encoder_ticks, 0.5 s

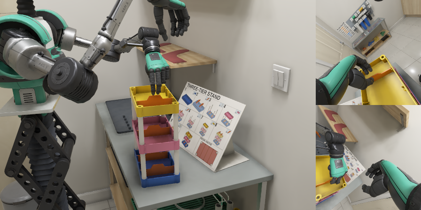R joints 65 51 -19 101 83 -96 -4, 478 -250 576, 12 11 -99, 75 64 16, 29, tips 15 25 124, 21 69 125, 4 69 125, -12 70 122, -28 72 109. L joints 67 10 -63 87 76 -71 -19, 435 -146 364, 3 -6 -100, -9 99 -6, 16, tips 15 -32 125, 24 -63 125, 6 -62 125, -10 -41 63, -22 -40 56. Torso joints 430. Base. Camera 308 -1198 694, 12 93 -34, 99 -14 -4
2784,2625,1834,3195,2992,960,2002,29,15,25,124,21,69,125,4,69,125,-12,70,122,-28,72,109,2811,2164,1336,3034,2911,1241,1836,16,15,-32,125,24,-63,125,6,-62,125,-10,-41,63,-22,-40,56,430,0,0,2048

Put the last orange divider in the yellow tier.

2783,2626,1834,3196,2993,960,2002,30,15,25,124,21,69,126,4,69,125,-12,70,122,-27,72,109,2793,2319,1381,3219,2839,1256,2017,30,15,-24,124,23,-70,125,6,-70,125,-10,-40,65,-21,-40,59,430,0,0,2048
